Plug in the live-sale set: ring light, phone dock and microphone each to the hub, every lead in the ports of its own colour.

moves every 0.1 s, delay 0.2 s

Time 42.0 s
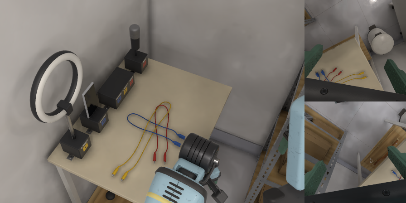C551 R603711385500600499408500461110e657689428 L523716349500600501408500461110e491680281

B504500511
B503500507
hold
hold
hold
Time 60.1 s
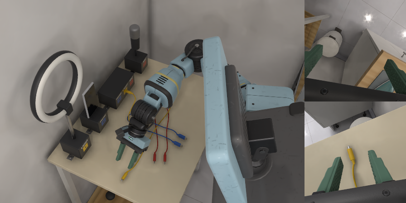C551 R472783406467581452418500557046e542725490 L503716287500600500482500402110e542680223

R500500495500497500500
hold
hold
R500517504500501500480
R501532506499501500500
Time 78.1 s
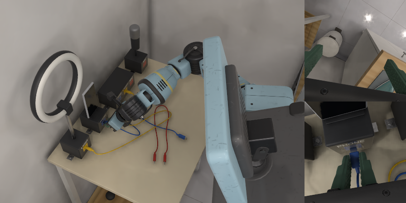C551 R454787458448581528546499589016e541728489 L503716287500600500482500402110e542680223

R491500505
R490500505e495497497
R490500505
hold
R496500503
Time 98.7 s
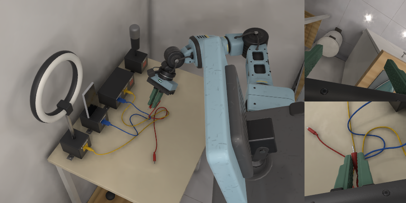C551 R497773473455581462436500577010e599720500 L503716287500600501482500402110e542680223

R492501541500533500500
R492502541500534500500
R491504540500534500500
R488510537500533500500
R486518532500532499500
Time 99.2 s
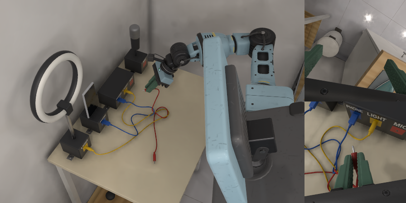C551 R493774493441581492487500599010e602719500 L503716287500600501482500402110e542680223

R485525523500527499500
R485527514501520500500
R489522507501513500500
R494514503500508500500
R497507502500504500500
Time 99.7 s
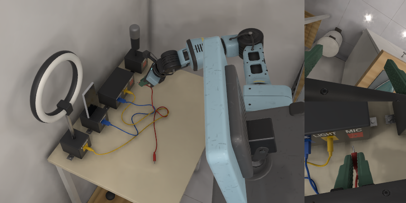C551 R486783508446581523538500592010e591722501 L503716287500600500482500402110e542680223

hold
hold
hold
R497499502500501500500
R494498504
R493498503499501500500
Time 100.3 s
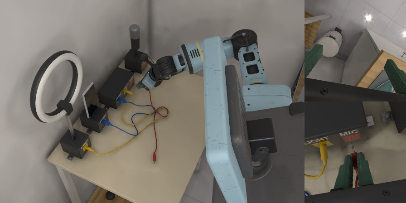C551 R485787509447581527545500589010e587723502 L503716287500600500482500402110e542680223

R495499502
R496500502
R495500503
R492500504
R490500505
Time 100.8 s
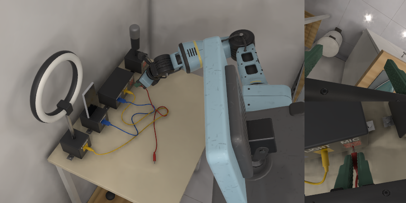C551 R482787511448581527546500589010e584723502 L503716287500600500482500402110e542680223

R489500506501500501500
R489500506
R490500506
hold
R496499502
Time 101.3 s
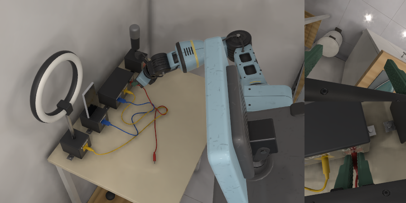C551 R478787512449582527546500589010e581724502 L503716287500600501482500402110e542680223

R499499501
R501499500
R502499499
hold
hold
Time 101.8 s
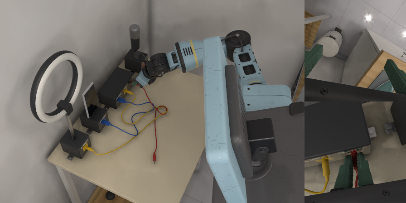C551 R478787512448581527546500589010e581724502 L503716287500600500482500402110e542680223

R502499499500500500515
hold
hold
hold
R501499499
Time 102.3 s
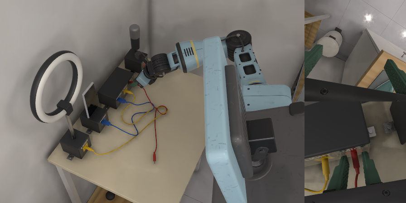C551 R479787512448581527546500589025e582724502 L503716287500600501482500402110e542680223

R508489493500498500500
R516480484500494500504
R518483471500485500500
R515491459500475500500
R511498452500469500500
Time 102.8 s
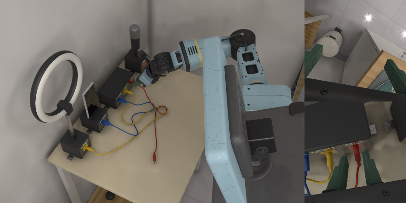C551 R482782509447581525543500590029e587722502 L503716287500600500482500402110e542680223

R509501450500467500505
R509502450500467500500
R509502450500467500500
R509502451499467499500
R509502451499467499505
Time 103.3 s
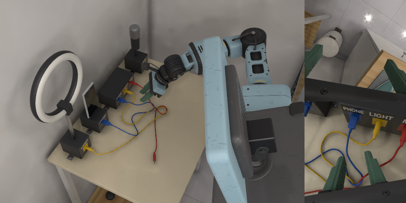C551 R488780484441581494490499599034e595720501 L503716287500600501482500402110e542680223

R510502450500466500500
R511502450500466500500
R510501451500467500500
R510501452500467500504e472504501
R511502452500467500500
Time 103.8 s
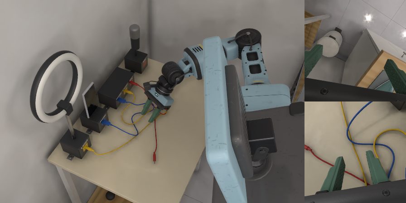C551 R493781457456581461433500574039e589722502 L503716287500600500482500402110e542680223

R511501453500467500503
R511502454500468500500
R510501459500471500500
R507501470500479499500
R504501481500487500500
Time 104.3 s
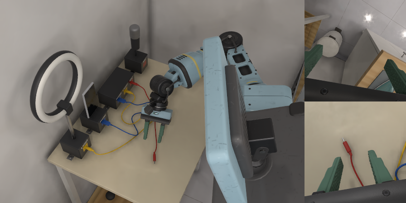C551 R499782431487581443402500522046e571725501 L503716287500600500482500402110e542680223

R502500491500494500500
hold
hold
hold
R499516501499500500479
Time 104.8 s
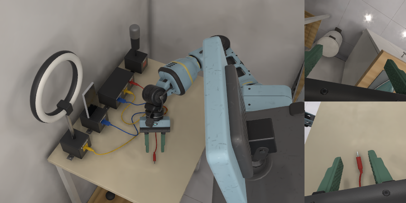C551 R501782421501581442400500499046e562727498 L503716287500600500482500402110e542680223

R499530502
R499530502
R499521501
R500513501e498501499
R500507501
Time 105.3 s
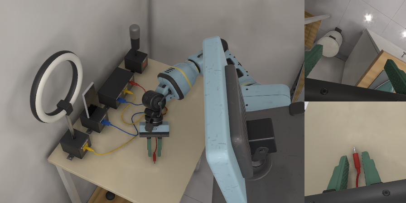C551 R500793422501580441400500499025e561731498 L503716287500600500482500402110e542681223

hold
hold
R500500500500500500475
hold
hold
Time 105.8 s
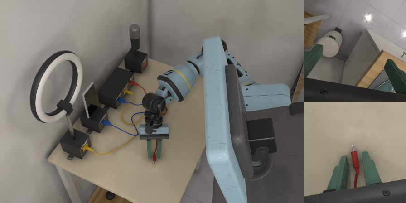C551 R500795422501581441400500499024e560731498 L503716287500600500482500402110e542680223

hold
hold
hold
R500482500500504500500
R500463500500508500500
R500456502500511500500
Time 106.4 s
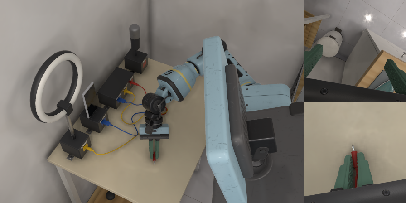C551 R500793422499581441400500501010e561730498 L503716287500600500482500402110e542680223

R500459506500512500500
R500465519500516500500
R500473533499520500500
R501486545499522500500
R502496551500522500500
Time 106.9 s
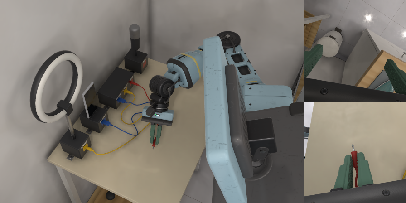C551 R500774428485581443403500525010e570724501 L503716287500600501482501402110e542680223

R501501554500522500500
R501502554500522500500
R502502554500522500500
R502501555500523500500e531497496
R502501555500522500500e526499495
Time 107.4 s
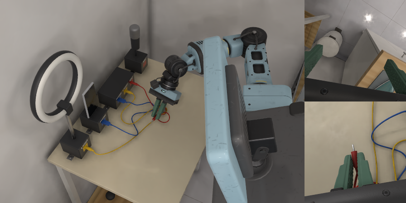C551 R502772459461580455425500566010e598719501 L503716287500600501482501402110e542680223

R501501554501522500500e521498495
R502502555501522500500e519496495
R502502555500523500500e515498496
R502501555500523500500e510500497
R502501555500522500500
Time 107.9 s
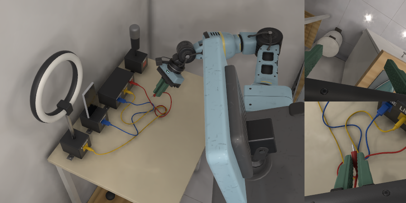C551 R504772489446580475458500591010e609718498 L503716287500600501482500402110e542681223

R503502555500522500500
R503502555501522500500
R502502554501522500500
R501504552500523500500
R497510547500524500500
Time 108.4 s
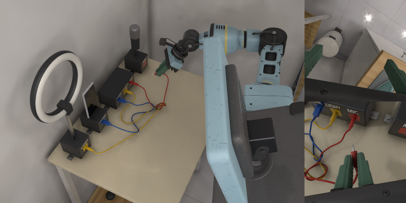C551 R505773519441580499499500600010e611717497 L503716287500600501482500402110e542680223

R493519538500524500500
R488525525501521500500
R486526514501517500500
R488521506500512500500
R493514503500508500500
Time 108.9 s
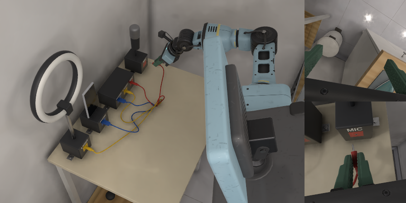C551 R502782537444580521536500593010e604718499 L503716287500600501482500402110e542680223

R497506501
hold
hold
R497500501500501499500
R494500503
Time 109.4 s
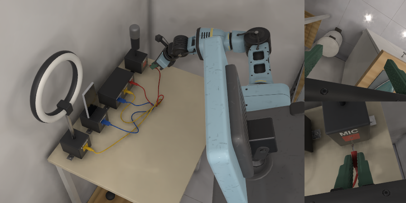C551 R500787538447580527545500589010e598719500 L503716287500600500482500402110e542680223

R493500503
R495500503
R495500502
R495500503
R492500504
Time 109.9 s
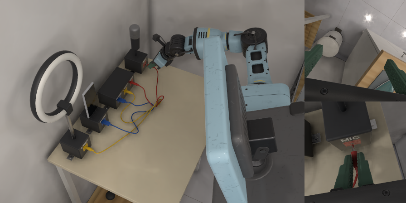C551 R497787539448581527546500589010e596720501 L503716287500600500482500402110e542680223

R489500505
R488500505
R489500505
R489500505
hold
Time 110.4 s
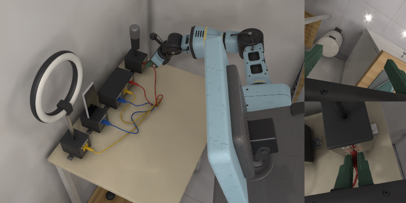C551 R494787541449582526546500589010e592721501 L503716287500600501482500402110e542680223

R496500502
R498500501
R500500500
R501500499
hold
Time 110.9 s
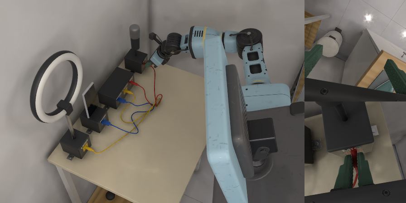C551 R494787541448581527546500589010e591721501 L503716287500600501482500402110e542680223

hold
R501500499500500500515
hold
hold
hold
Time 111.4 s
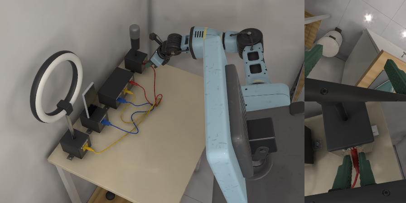C551 R494787541448581527546500589021e592721501 L503716287500600500482500402110e542680223

R501498499500500500506
R508489496
R516479493500500499513
R520472491499500497500e523494498
R521469489497500495517e521497497
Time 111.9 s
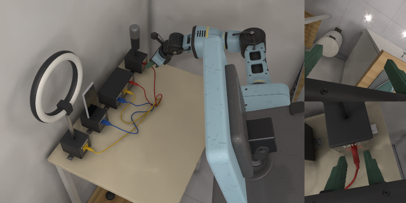C551 R496784540448581527546500589038e594720501 L503716287500600500482500402110e542680223

R522466489496500494500
R523465489496500493517
R522466489496500492500
R520469490496500492506
R514478493497499494500
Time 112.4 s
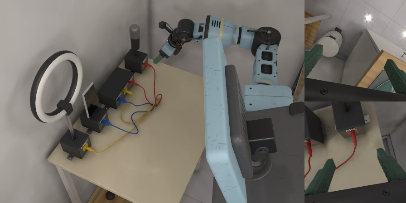C551 R508766534456587523546500589075e605718499 L503716287500600501482500402110e542680223

R509486496
R504494498499500498500
hold
hold
hold
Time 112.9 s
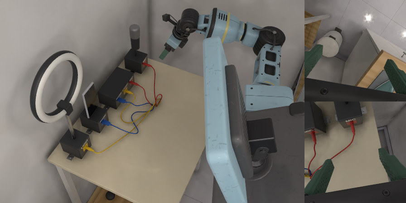C551 R514757531463591519546500589080e608717498 L503716287500600500482500402110e542680223

hold
hold
hold
hold
hold
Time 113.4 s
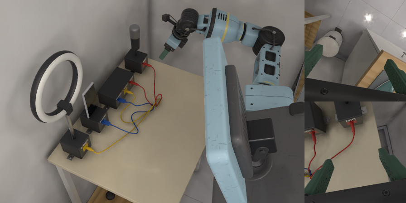C551 R514757531463591519546500589080e607717498 L503716287500600500482500402110e542680223

hold
hold
hold
hold
hold
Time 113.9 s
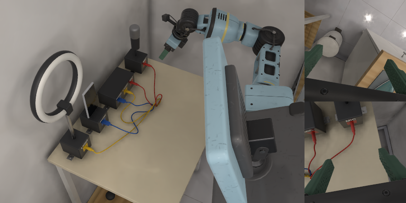C551 R514757531463591519546500589080e607717498 L503716287500600501482500402110e542680223

done
